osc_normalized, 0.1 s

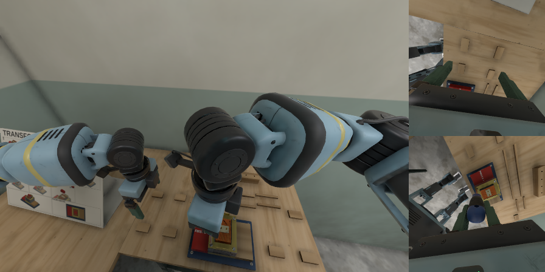R 317 -17 238, 0 -1 -100, 94 -33 0, 33. L 426 175 131, 0 0 -100, 99 -15 0, 106. Head 0 38. Camera 182 0 563, 79 0 -62, 0 -100 0

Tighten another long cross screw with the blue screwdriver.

[0.000, 0.000, 0.000, -0.001, -0.002, -0.340, 1.00, 0.000, 0.000, 0.000, 0.000, 0.000, 0.000, -0.93, 0.000, 0.000]
